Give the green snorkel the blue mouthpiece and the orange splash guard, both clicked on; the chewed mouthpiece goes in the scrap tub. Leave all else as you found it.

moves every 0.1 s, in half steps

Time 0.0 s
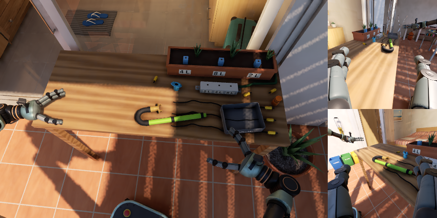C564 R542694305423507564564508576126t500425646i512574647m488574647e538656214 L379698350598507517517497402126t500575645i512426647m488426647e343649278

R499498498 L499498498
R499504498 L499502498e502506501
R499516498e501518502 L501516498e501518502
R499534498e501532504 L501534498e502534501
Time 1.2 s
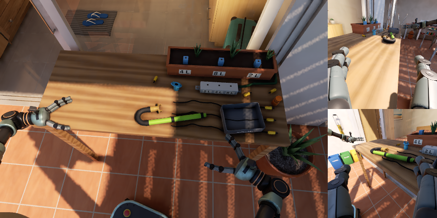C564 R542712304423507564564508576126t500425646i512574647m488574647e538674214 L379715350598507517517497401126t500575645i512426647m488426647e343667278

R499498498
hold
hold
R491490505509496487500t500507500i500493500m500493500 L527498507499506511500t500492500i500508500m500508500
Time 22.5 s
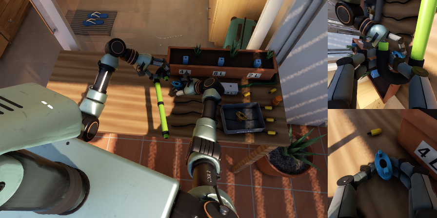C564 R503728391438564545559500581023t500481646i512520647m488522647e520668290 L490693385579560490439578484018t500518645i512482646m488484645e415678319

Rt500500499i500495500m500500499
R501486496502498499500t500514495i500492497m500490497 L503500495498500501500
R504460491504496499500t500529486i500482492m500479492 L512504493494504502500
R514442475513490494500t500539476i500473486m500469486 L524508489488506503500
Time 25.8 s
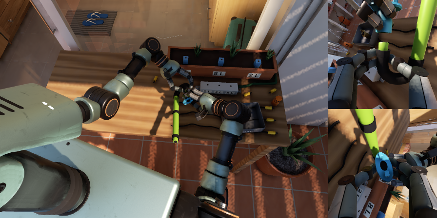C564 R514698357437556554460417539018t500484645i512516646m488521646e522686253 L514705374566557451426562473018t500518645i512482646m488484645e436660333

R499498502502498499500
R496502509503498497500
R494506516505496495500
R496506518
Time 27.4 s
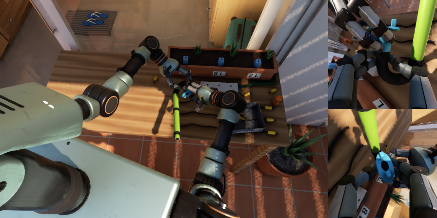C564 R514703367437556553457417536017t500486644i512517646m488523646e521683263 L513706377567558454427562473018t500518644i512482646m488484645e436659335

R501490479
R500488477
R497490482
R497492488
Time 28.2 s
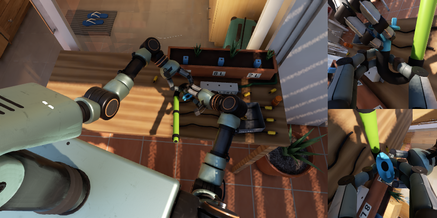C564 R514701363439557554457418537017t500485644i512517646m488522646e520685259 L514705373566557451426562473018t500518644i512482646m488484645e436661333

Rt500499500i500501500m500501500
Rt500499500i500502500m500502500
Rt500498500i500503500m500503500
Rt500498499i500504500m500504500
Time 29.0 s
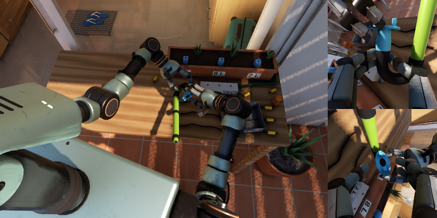C564 R518697360438557554457418537059t500461645i512535646m488538647e523685257 L513705374566557451426562473018t500518644i512482646m488484646e436660333

R569462457486522510500
R581472464478540518500
R584486475471552524500
R581498486470558527500
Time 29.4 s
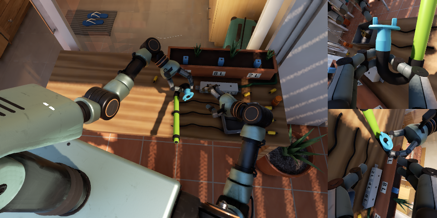C564 R535693353448559561482422560060t500460645i512537646m488538647e539683247 L514705373566557451426562473018t500518644i512482646m488484646e436660333

R578504491472560528500
R583508492473562530500
R583508492475562530500
R585510492479562530500
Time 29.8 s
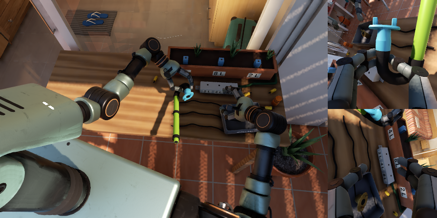C564 R553695352464562570528436572060t500460645i512538646m488538647e549679239 L514705374566557451426562473018t500518644i512482646m488484646e436660333

R586512489482562532500
R588512489484564533500
R587510491488564532500
R587512491490566532500
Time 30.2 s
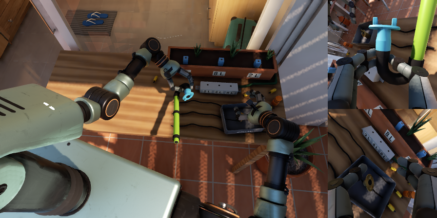C564 R572698351482563575571455554060t500460645i512538646m488538647e557674232 L514705373566557451426562473018t500518644i512482646m488484646e436660333

R588514489492568531500
R588516489496566530500
R590520488500566531500
R588522489502568531500
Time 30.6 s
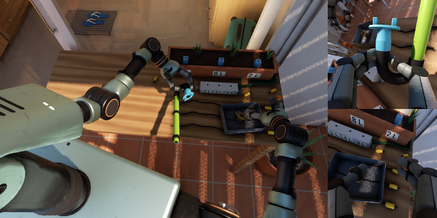C564 R592702349504564577596476514060t500460645i512538646m488538647e561671229 L514705373566557451426562473018t500518644i512482646m488484646e436660333

R582524488504566530500
R572524491505562528500
R562526494504556524500
R551526503505546519500
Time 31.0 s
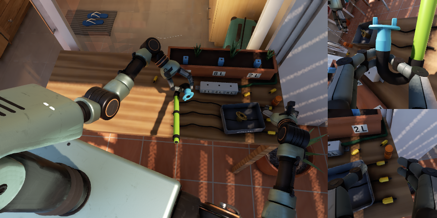C564 R608708347524564573596495472060t500460645i512538646m488538647e561672231 L514705373566557451426562473018t500518644i512482646m488484646e436660333

R536530517506530513500
R526532528504516507500
R513526525501506502500
R505514519
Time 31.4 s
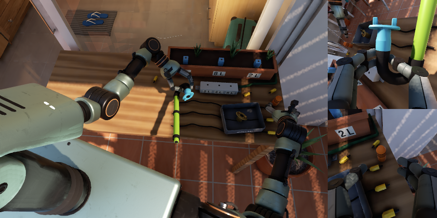C564 R613715352529564571593501462060t500460645i512538646m488538647e558674240 L514705374566557451426562473018t500518644i512482646m488484646e436660333

R500504508
R498498501
hold
hold
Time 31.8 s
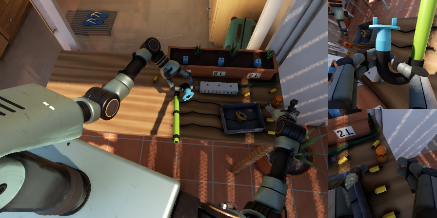C564 R613715353529564571593500462060t500460645i512538646m488538647e557674242 L514705373566557451426562473018t500518644i512482646m488484646e436660333

hold
hold
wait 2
R502508516t500505500i500495500m500495500
R507522533
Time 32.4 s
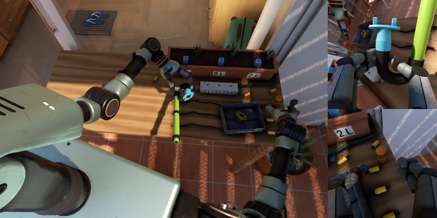C564 R614716354529564571593500462059t500461645i512537646m488538647e557674243 L514705373566557451426562473018t500518644i512482646m488484646e436660333

R510530545m500495500
R512532546t500504500i500495500m500495500
R510528539t500504500i500495500m500495500
R508524529t500504501m500495500
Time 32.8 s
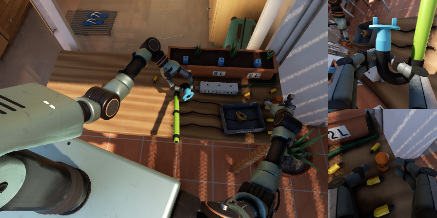C564 R617723363529564571593500463048t500467645i512531646m488532647e555673256 L514705374566557451426562473018t500518644i512482646m488484646e436660333

R505516519t500504500i500495500m500495500
R504510514t500504500i500495500m500495500
R502504506t500505500m500495500
Ri500496500m500495500
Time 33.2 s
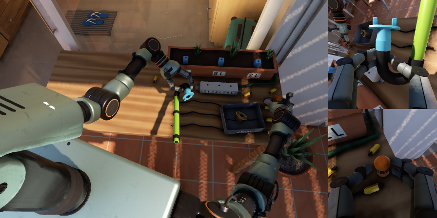C564 R618726367529564571593500462037t500471645i512526646m488526647e555671262 L514705373566557451426562473018t500518644i512482646m488484646e436661333

Rt500504500i500496500m500495500
Rt500505500i500496500m500495500
Ri500496500m500495500
Rt500504500i500496500m500495500
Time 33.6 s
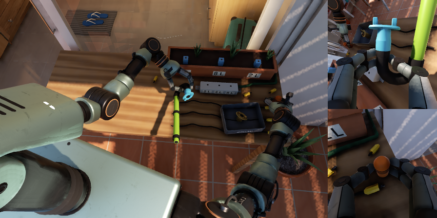C564 R618726367529564571593500462027t500477645i512521646m488520647e555671262 L514705373566557451426562473018t500518644i512482646m488484646e436661333

Rt500504500i500496500m500495500
Rt500499500i500496500m500499500
Rt500499500i500496500
Ri500495500m500500499
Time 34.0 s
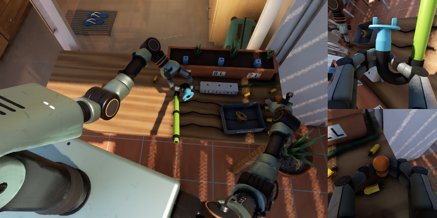C564 R618726367529564571593500462025t500476646i512518647m488519647e555671262 L514705374566557451426562473018t500518644i512482646m488484646e436660333

Rt500501500i500501500m500498499
Rt500517494i500490496m500487496
R496478499t500528488i500481492m500479492 L488498503499492502500
R492450500499502504500t500524489i500482492m500481492 L475500513498480509500
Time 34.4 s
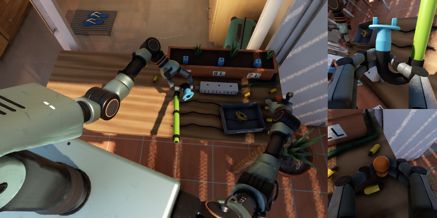C564 R618725367529564571593500462020t500479645i512516646m488517646e555671262 L513705374566557452426562472018t500518644i512482646m488484646e436661332

R471430501501502520500t500526487i500480491m500478490 L458502522498466515500
R441426505505504542500i500480491m500477490 L448502529496456518500
R415432508505506557500t500526487i500479491 L440502531496450518500
R401438510504508563500t500530485i500476489m500474488 L438502533498446517500
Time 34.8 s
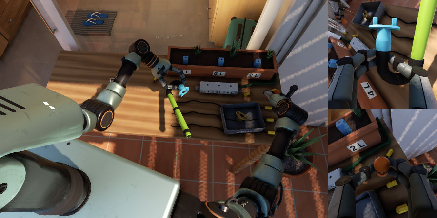C564 R608712368514568572588525460019t500480644i512516646m488517646e557672258 L504706380570565471431552450018t500518644i512482646m488484646e429671325

R393442510501508564500t500533482i500474487m500471486 L435504534498442515500
R392446508498506563500t500534480i500472486m500470485 L436502530499442511500
R392448506496508563500 L435500528502442508500
R388448505495510566500 L435500528504440507500
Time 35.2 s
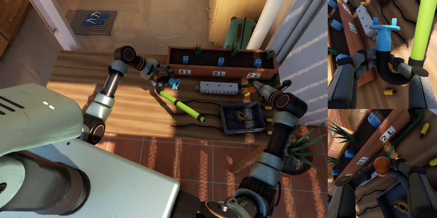C564 R585701370487569572566560454019t500481644i512516646m488517646e555672258 L491707388570571501454547425018t500518644i512482646m488484646e419679315

R389450505492510562500 L437500527505442505500
R393452504489508561500 L440500524505446503500
R406462505488508555500 L447498520507454502500
R415474506486508549500 L451500519506460500500
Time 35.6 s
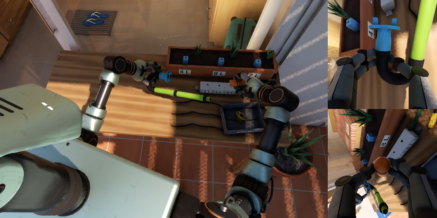C564 R563691371464563569531578446019t500481644i512516646m488517646e551674261 L478707394562573530484550415018t500518644i512482646m488484646e413684305

R428490509490506532500 L460498515506466500500
R437504513494502518500 L464498514508470500500
R451512511 L473496509508478498500
R467512507 L479498506504484499500
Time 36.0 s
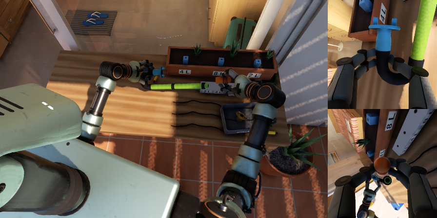C564 R550692374455560567518579441019t500481644i512516646m488517646e544677264 L471707398554570547502554416018t500518644i512482646m488484646e410686299

R480508503 L486498502502490499500
L494498500
R498500499
R499498498
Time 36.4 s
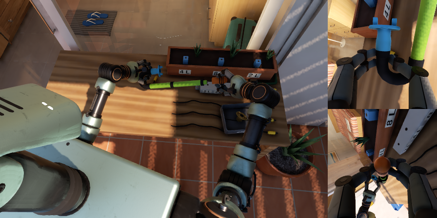C564 R547693375455560567518579441019t500481644i512516646m488517646e542677265 L469708399552570550506555417018t500518644i512482646m488484646e410686298

Rt500533481m500469484
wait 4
R499498498
hold
R499498498
hold
hold
R488498493499500498500
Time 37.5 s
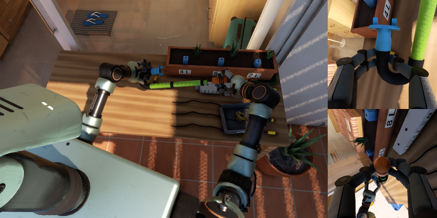C564 R547693375456560567518579441019t500481644i512516646m488517646e542677265 L469707399552570550506555417018t500518644i512482646m488484646e410686298

R478496489499498496500
R477496490499498496500
R481496493499498496500
R482500496
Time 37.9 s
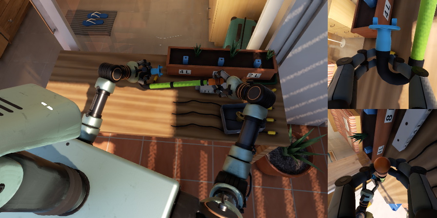C564 R543693373456562566521578441019t500481644i512516646m488517646e539679264 L469707399552570550506555417018t500518644i512482646m488484646e410686298

R482502501
R480504501
R478506502
R471508501
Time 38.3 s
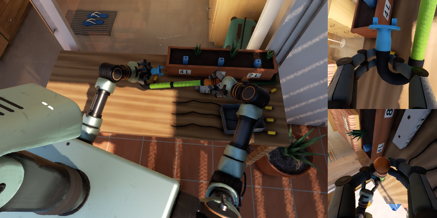C564 R539695374456562566521578441019t500481644i512516646m488517646e535680265 L469708399552570550506555417018t500518644i512482646m488484646e410686298

R466508503
R461508502t500533482i500472485m500468483
R455510504
R448512508t500533481i500472486m500470486 L511494495499500496500
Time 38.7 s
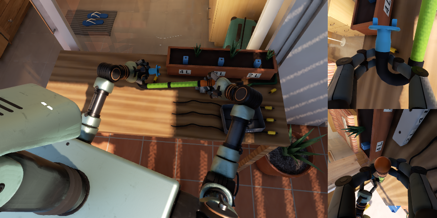C564 R534696374458563566522577440018t500482643i512517646m488518646e530681264 L467708399550571550505555417018t500517644i512481646m488483646e408686298

R445512511 L517492493
R451510509
R465504507
R495496503
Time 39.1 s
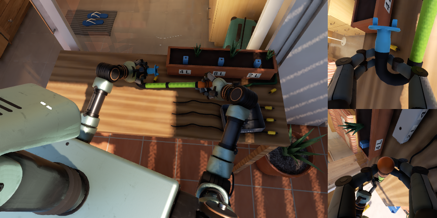C564 R532697374458563566522577440018t500485641i512519646m488521646e527682265 L465709400549571551505556417018t500516644i512480646m488481646e407686299

R521486503t500528485
R531484500
R529486499
R518492497t500531483
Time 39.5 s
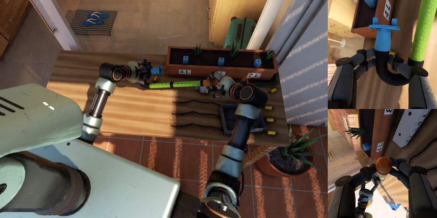C564 R538695374456562565521578441018t500483643i512517646m488520646e534680265 L470707399552570550506555417018t500516644i512480646m488482646e410686298

R510494497
hold
Rt500533481i500472486m500469486
hold
hold
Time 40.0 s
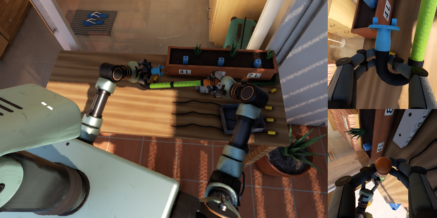C564 R538695374456561565521578441018t500483643i512517646m488519646e535680265 L470707399552570550507555416018t500516644i512480646m488482646e410686298

Rt500518492i500485494m500484494
R505494495t500499500i500499500m500499500
Rt500499500i500501500m500501500
Rt500498500i500503500m500503500
R505496497t500498500i500504500m500504500
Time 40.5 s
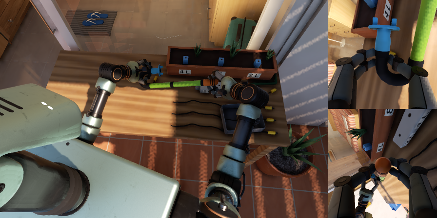C564 R539694374456562565521578441024t500479644i512519647m488521647e535680264 L469707399552570550507555416018t500516644i512480646m488482646e410686298

Rt500492501i500511500m500508500
Rt500481502i500518500m500516500
Rt500484502m500514500
Ri500510499
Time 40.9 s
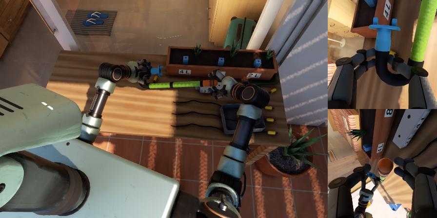C564 R539694374456562566521578441052t500465645i512534647m488534647e535680264 L469708399551570550506555417018t500516644i512480646m488482646e410686298

R502492491 L481502497489498505500
R508484483m500501500 L455510495475496513500
R513480478t500499500 L432520493460494519500
R512476476 L414526490449490524500
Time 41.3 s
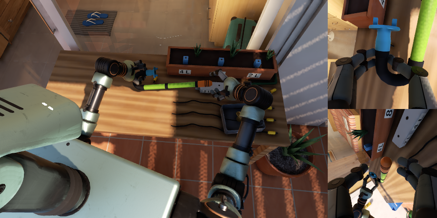C564 R541692371456562566521578441059t500462646i512538646m488538647e538680262 L461711398544581538504541409018t500516644i512480646m488482646e406685305

R512478476 L408526489445486527500
R513478478 L410524489445484527500
R512478482499500498500 L429530490454484523500
R510478491 L452536492465486518500
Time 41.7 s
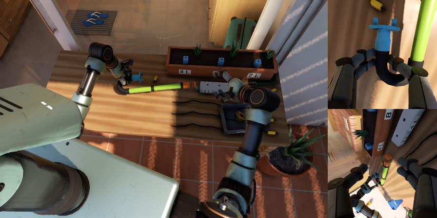C564 R544687367457562565521578441059t500461646i512538646m488538647e542679259 L443717396525596509510506401018t500516644i512480646m488482646e400680318

R509480495499498496500 L475544492480492510500
R508482498 L491546496
R504486499499498496500 L497540497498500501500
R502488499 L499530498
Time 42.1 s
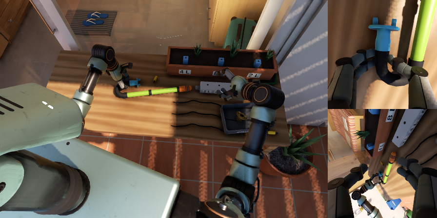C564 R545684367458564565524576440059t500461646i512538646m488538647e544678260 L440727395520598500514498401018t500516644i512480646m488482646e401679320

L501514498
R499496498 L501504498
hold
hold
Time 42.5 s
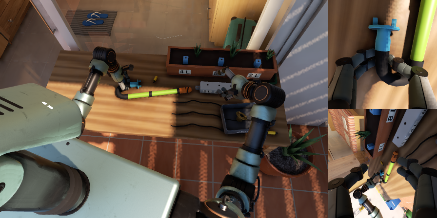C564 R546683367458564564524576440059t500461646i512538646m488538647e544678261 L440729395520598501514498401018t500516644i512480646m488482646e402679319

Lt500476488i500521492m500519492
L498494499t500494498i500505499m500505499
Lt500501500i500499500m500499500
L499492498t500502500i500498500m500498500
L499478498t500502500i500497500m500497500
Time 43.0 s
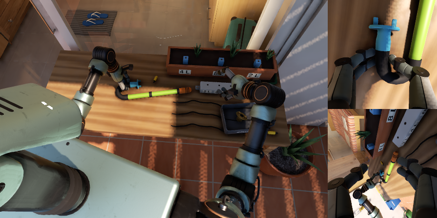C564 R545683367458564564524576440059t500461646i512538646m488538647e544678261 L440728395520598500514498401024t500520645i512478647m488480646e401679320

L498460499501500498500t500504500i500495500m500495500
L491442498502502491500t500516500i500487500m500486500
L486432495503504481500t500521500i500482500m500481500
L479438497505508472500t500517501
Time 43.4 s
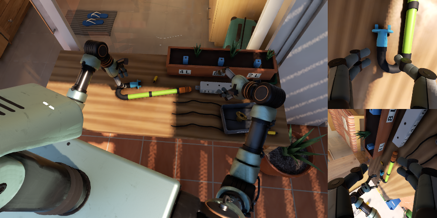C564 R546684367458564564524576440059t500461646i512538646m488538647e544678261 L438716395529596502512499401054t500536645i512465647m488465646e396678320

L475452498504508468500
L477462498504508470500m500496500
L481466497503508472500
L486474495503506479500t500501500
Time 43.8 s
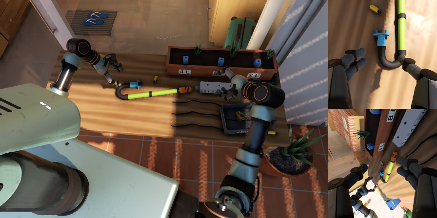C564 R545683367458564564524576440059t500461646i512538646m488538647e544678261 L434709395548588502506499400065t500541646i512459647m488459646e380675320

L489480499502504483500
L495488497
hold
hold
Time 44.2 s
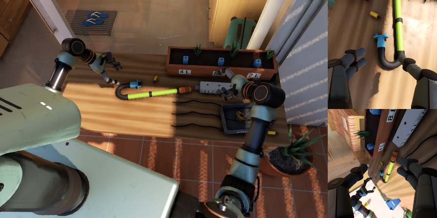C564 R545683367458564564524576440059t500461646i512538646m488538647e544678261 L433707395553585502504500400066t500542646i512459647m488459646e375673320

hold
hold
hold
hold
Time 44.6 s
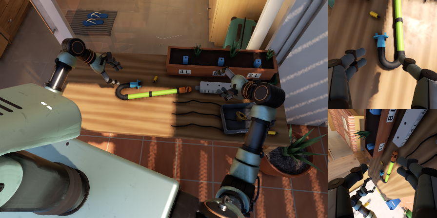C564 R545683367458564564524576440059t500461646i512538646m488538647e544678261 L433707394552585502504500400066t500542646i512459647m488459646e375673320

L499498498
hold
hold
hold
